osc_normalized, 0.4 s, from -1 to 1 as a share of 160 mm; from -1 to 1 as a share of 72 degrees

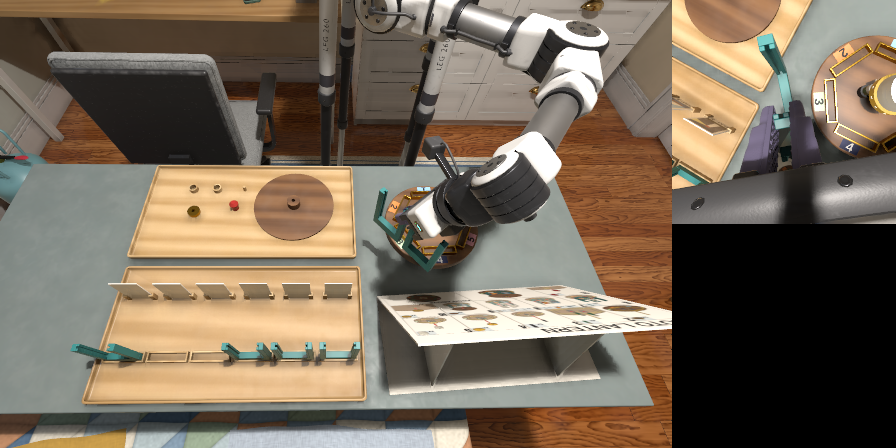R 655 131 1010, -30 -39 -87, -82 58 2, 12. Base. Camera 995 74 1509, -50 -10 -86, -24 97 2

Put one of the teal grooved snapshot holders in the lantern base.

[-0.230, 0.272, -0.197, -0.001, 0.000, -0.091, 1.00, 0.000, 0.000, 0.000]
